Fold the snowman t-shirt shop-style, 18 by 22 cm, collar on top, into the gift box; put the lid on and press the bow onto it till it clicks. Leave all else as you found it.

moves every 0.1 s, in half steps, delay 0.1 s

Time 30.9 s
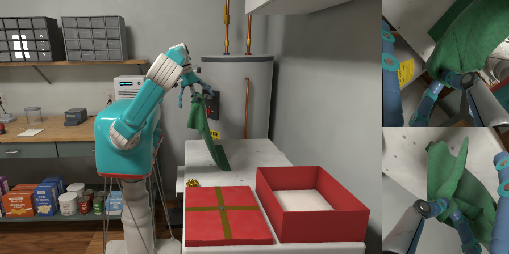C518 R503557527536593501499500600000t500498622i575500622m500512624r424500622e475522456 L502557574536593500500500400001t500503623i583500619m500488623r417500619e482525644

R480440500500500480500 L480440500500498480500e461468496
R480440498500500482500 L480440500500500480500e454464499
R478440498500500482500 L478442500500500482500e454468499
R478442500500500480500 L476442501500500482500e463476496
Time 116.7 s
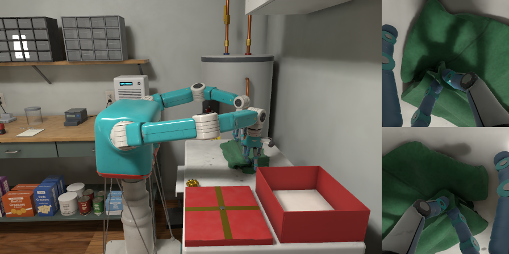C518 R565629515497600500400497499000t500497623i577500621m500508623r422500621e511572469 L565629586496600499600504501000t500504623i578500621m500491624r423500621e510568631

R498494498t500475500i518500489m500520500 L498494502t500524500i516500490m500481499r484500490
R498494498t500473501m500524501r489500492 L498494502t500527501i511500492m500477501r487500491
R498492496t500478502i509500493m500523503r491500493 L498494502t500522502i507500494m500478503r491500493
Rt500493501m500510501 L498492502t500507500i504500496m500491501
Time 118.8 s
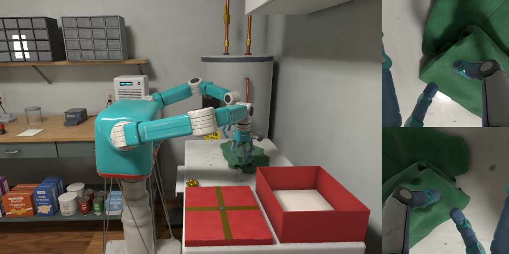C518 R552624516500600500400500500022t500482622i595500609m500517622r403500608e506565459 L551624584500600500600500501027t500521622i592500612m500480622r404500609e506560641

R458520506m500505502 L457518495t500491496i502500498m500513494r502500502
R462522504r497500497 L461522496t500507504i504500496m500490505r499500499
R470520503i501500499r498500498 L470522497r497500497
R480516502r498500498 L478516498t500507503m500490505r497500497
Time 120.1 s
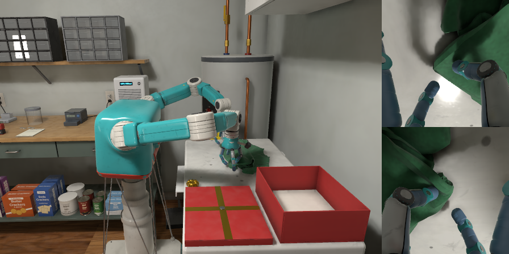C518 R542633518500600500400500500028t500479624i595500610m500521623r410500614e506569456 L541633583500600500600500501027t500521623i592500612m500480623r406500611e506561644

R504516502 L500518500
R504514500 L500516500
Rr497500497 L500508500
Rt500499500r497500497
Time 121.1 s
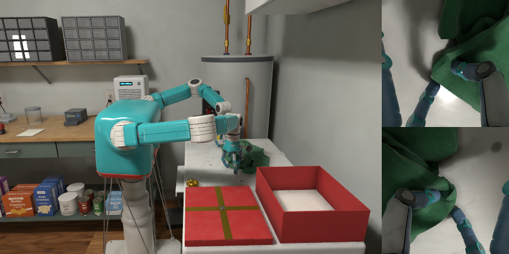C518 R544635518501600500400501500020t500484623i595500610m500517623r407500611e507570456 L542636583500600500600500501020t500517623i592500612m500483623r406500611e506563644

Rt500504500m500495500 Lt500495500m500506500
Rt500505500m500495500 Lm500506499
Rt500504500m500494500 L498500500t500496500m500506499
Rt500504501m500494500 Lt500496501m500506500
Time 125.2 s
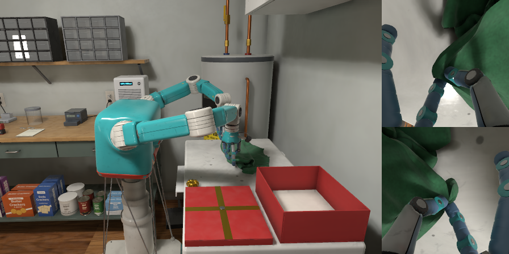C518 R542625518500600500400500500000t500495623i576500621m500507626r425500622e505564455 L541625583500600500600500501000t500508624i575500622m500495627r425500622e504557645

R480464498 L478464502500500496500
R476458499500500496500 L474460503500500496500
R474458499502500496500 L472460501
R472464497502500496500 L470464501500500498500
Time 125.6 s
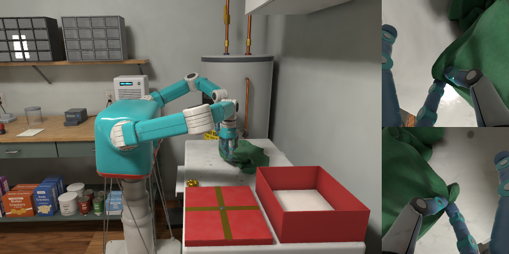C518 R538617518503600500400503500000t500495623i576500621m500507626r425500622e502560453 L536617583502600500600498502000t500508624i575500622m500495627r425500622e501552647

R472468497e485476490 L470468501500500496500
R470472499500500496500 L468474501502500496500
R470478499 L468478503502500496500
R470484497500500498500 L468484501
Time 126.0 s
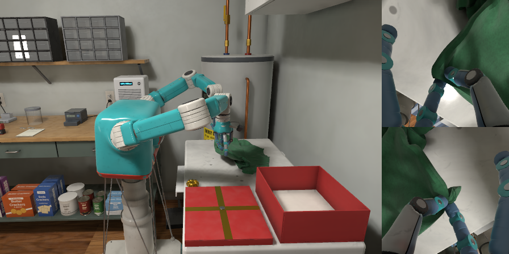C518 R532612517506600500400506500000t500495623i576500621m500507626r425500622e499556450 L530612584505600500600495501000t500508624i575500622m500495627r425500622e498548650

R470490499500500496500 L468490501500500498500
R468494499 L466496502500500496500
R466500498 L464500502e489488509
R466506498500500498500 L464506502500500498500e491488507
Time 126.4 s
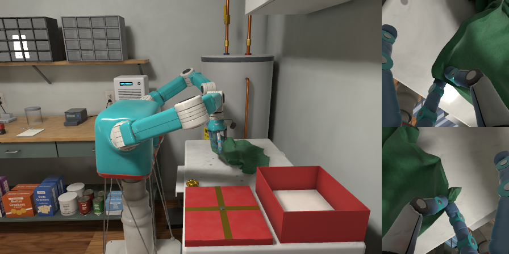C518 R526610517507600500400507500000t500495623i576500621m500507626r425500622e497554448 L523610584507600500600493501000t500508624i575500622m500495627r425500622e495546652

R466510500 L462510502
R464514500500500498500 L460514502500500498500
R464516498 L462516500
R464516498500500498500 L462516500500500498500
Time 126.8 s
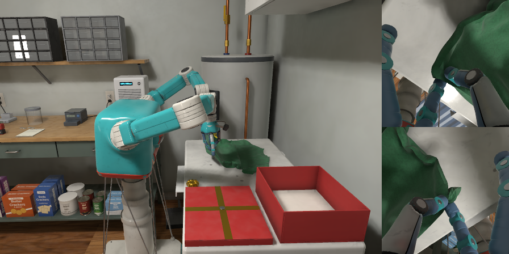C518 R518613516509600500400509500000t500495623i576500621m500507626r425500622e496554446 L515613584509600500600491502000t500508624i575500622m500495627r425500622e494545654

R464516500500500498500 L462518502
R466518500500500498500 L464518502500500498500
R470518499 L468518501
R470520499 L468518499
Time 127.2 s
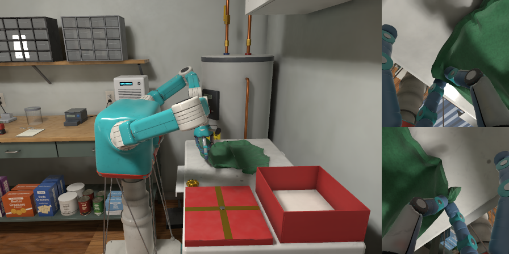C518 R511617516510599500401510500000t500495623i576500621m500507626r425500622e496555445 L508618585510599500599490502000t500508624i575500622m500495627r425500622e494545654

R472522499e500502500 L470522501
R472524499 L470524501
R472524499 L472524501
R474526499 L472526499
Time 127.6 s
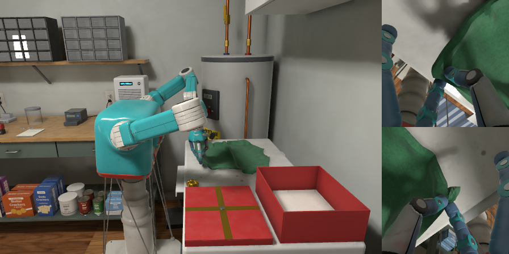C518 R505623516510599500401510500000t500495623i576500621m500507626r425500622e496556445 L502623585510599499599490502000t500508624i575500622m500495627r425500622e495547654

R478526500 L476526501
R480522500 L478524500
R484518500 L484518500e505498489
R488512499 L488512499e503496490
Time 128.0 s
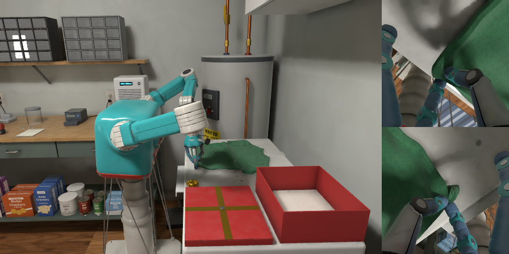C518 R500628516510599500401510500000t500495623i576500621m500507626r425500622e498558445 L497629585510600499599490502000t500508624i575500622m500495627r425500622e497548652

Le504502496
R498500500 L496500500
hold
L498498500
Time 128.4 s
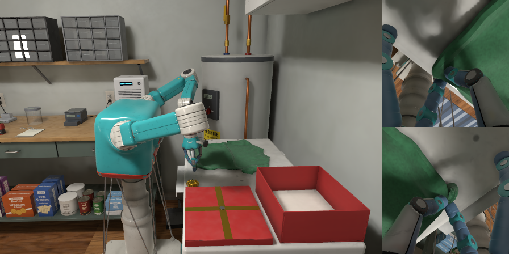C518 R500630516510599500401510500000t500495623i576500621m500507626r425500622e498559445 L496630585510600499599490502000t500508624i575500622m500495627r425500622e497548651

hold
R498498500 L498496500502502500500
R492502499500500498500 L490494499502508500500
R484504498 L482490498502516500500
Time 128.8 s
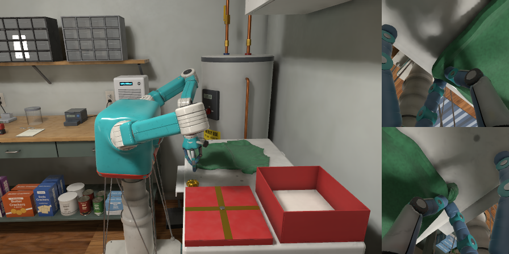C518 R499630516511599500401511500000t500495623i576500621m500507626r425500622e498559445 L495630585510600500600490499000t500508624i575500622m500495627r425500622e497548651

R486502500 L481486496504526500500
R492500501 L487484493506532499500
L493482491506534501500
L495480488508536501500
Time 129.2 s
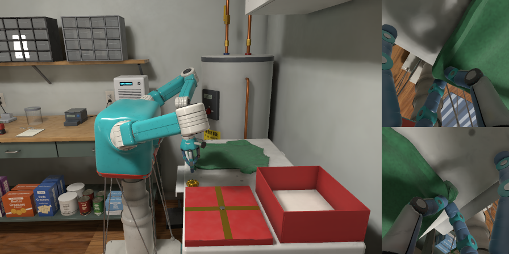C518 R497631516511599500401511500000t500495623i576500621m500507626r425500622e498559446 L492627583510600501597491477000t500508624i575500622m500495627r425500622e497546649

L495480488508536501500
L497482488508534501500
L499484488508534501500
L497486486508536501500e502490480
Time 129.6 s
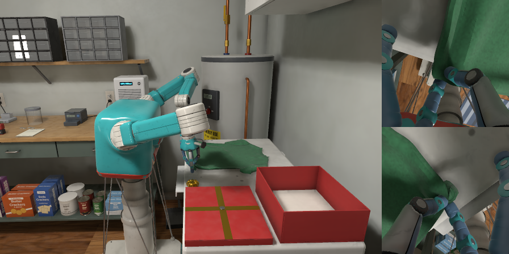C518 R497631516511599500401511500000t500495623i576500621m500507626r425500622e498559446 L492624581510599505587494452000t500508623i575500622m500495627r425500622e498545645

L497490486506536501500
L497492486506534501500
L498494486506534503500
L498496484507534505500
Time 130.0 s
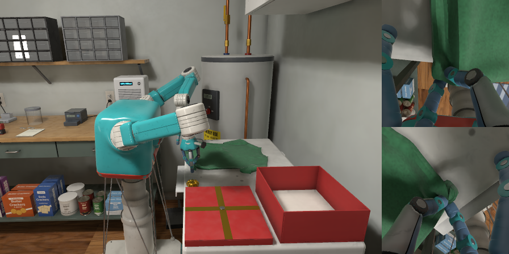C518 R497631516511599500401511500000t500495623i576500621m500507626r425500622e498559446 L492622578510599507572498430000t500507623i575500622m500495627r425500622e499545641

L498498482507534505500
L498498484507534505500
L498498484507534505500
L496496482507536505500
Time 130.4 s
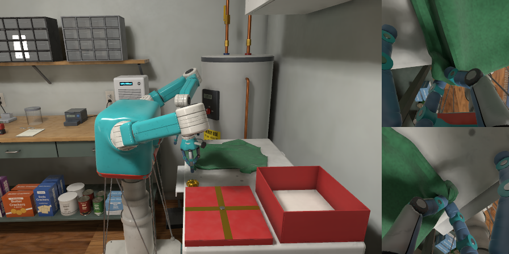C518 R497631516511599500401511500000t500495623i576500621m500507626r425500622e498559446 L492622574507599510552505414000t500507623i575500622m500495627r425500622e502547636

L496496482507536505500
L498498482507534505500
L498498482506534503500
L498498482507534505500
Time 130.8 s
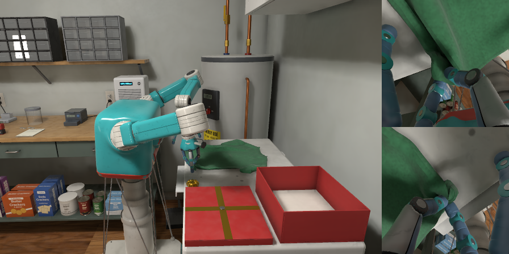C518 R497631516511599500401511500000t500495623i576500621m500507626r425500622e498559446 L491622570507599513527511404000t500507623i575500622m500495627r425500622e504549631

L498502480505534508500e505506473
L496508480505534508500e507510475
L496512480505534508500
L498516480503534508500
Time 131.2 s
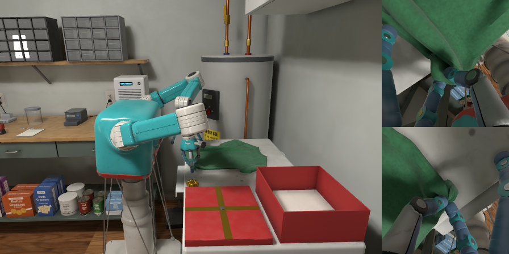C518 R497631516511599500401511500000t500495623i576500621m500507626r425500622e498559446 L491624566504599516501516401000t500507623i575500622m500495627r425500622e505551625

L498520480503534508500
L498522482503534508500
L498522486503530508500
L499522490503522508500
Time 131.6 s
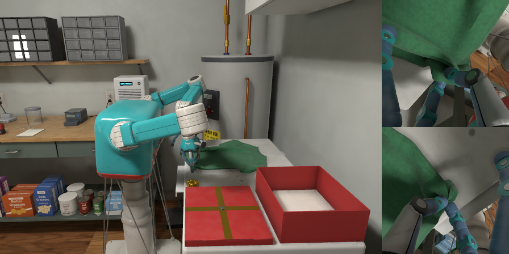C518 R497631516511599500401511500000t500495623i576500621m500507626r425500622e498559446 L491629562502599517476517405000t500507623i575500622m500495627r425500622e508557621

L499520494501516506500
L498514496499510506500
L498506498t500464465
L498502500500502500500
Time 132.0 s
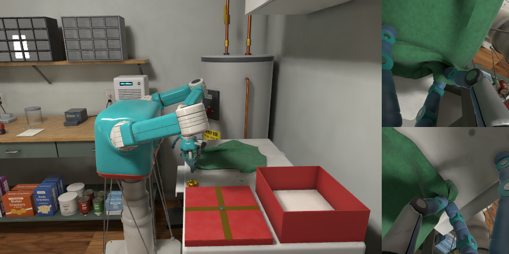C518 R497631516511599500401511500000t500495623i576500621m500507626r425500622e498559446 L491633561499599517467516407000t500507623i575500622m500495627r425500622e509560620

hold
hold
hold
L500492502500492498500
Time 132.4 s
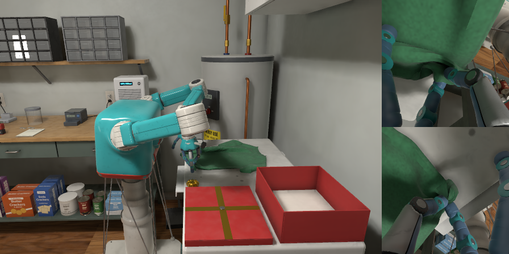C518 R497631516511599500401511500000t500495623i576500621m500507626r425500622e498559446 L491633561500599517467516407000t500507623i575500622m500495627r425500622e509560620

R500496498 L501488506498482496500
R500494498 L499484510495472494500
R500494500500500502500 L499480512493468493500
R502494500 L500478514493464493500
